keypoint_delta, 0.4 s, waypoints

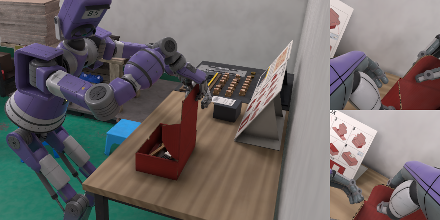R 137 509 1207, 11 98 19, 96 -6 -26, 0, tips 17 41 124, 22 53 125, 5 52 125, -13 51 121. L 141 563 1265, -26 41 -88, -96 2 29, 44, tips 13 -19 124, 21 -78 125, 4 -78 125, -12 -77 122. Base. Camera 764, 2 43 90, 100 -4 0

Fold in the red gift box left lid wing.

R501504500498500500498500500t502529485i497482492m500493496r501497498 L495498473533496490455500514t505470492i500519496m500510497r500507500 B500500500
